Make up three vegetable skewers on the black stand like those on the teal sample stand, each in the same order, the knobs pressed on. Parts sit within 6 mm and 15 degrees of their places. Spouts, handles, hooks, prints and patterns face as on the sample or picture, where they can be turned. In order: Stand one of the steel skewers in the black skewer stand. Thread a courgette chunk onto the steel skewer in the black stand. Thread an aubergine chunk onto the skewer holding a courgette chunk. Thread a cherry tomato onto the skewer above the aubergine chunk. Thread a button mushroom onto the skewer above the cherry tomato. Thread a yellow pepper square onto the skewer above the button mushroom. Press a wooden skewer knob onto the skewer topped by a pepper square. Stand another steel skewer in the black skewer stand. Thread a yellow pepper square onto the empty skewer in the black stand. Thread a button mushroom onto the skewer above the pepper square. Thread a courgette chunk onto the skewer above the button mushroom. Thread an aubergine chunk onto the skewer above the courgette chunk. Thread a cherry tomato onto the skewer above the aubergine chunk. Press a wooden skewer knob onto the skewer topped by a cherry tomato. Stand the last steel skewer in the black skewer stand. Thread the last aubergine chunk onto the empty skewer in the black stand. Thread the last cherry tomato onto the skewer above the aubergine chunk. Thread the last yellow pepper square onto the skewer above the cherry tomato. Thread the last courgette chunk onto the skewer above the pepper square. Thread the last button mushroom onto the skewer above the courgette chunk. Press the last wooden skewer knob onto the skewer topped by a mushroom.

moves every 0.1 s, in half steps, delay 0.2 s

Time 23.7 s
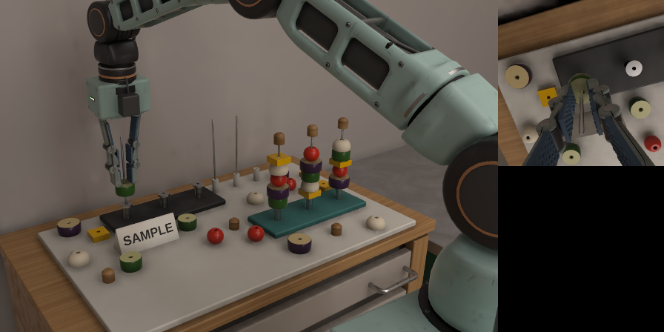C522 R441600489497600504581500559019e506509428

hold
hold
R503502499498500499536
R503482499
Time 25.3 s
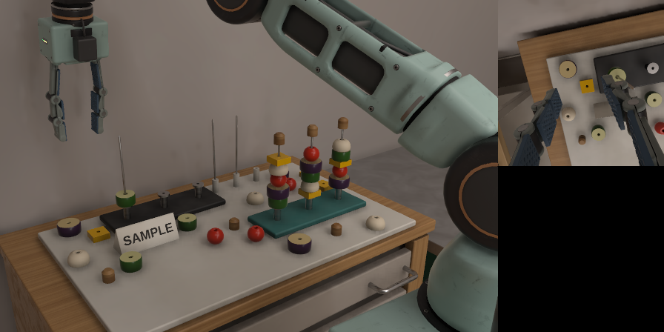C522 R423574482491599510576500565055e500509422

R481604494501498503500
R486602497501498503500
R493594496
R496584498502500501500
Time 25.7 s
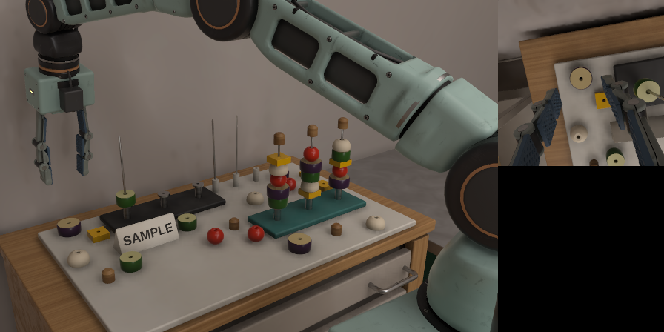C522 R417595479489599512574500567055e497514421

R498564499
R498540499
R500518500
hold
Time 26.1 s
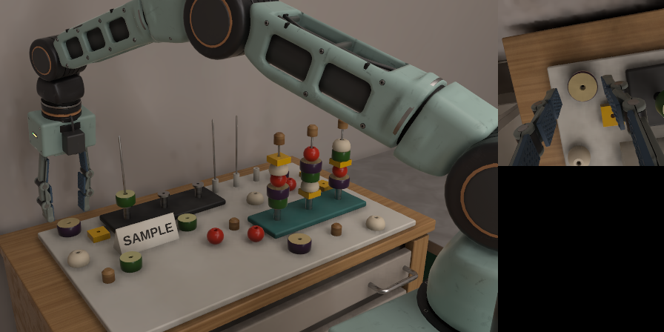C522 R416611479489599512574500567055e494519422

hold
hold
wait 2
R500506500
R500510500
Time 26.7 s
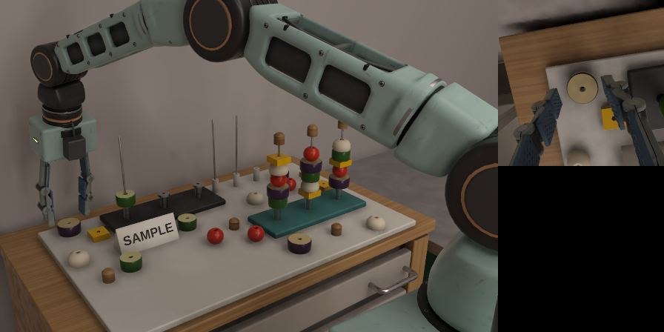C522 R416612479488599513574500567055e494520422

R500512500
R502510501
R502512501
R499512502
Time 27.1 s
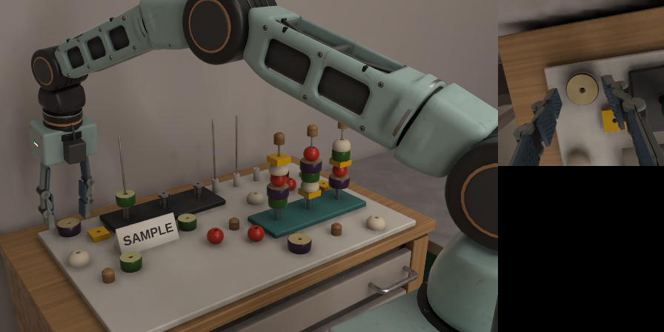C522 R416614479488599513574500567055e494521422

R499512502
R500512500
R500512500
R500512500
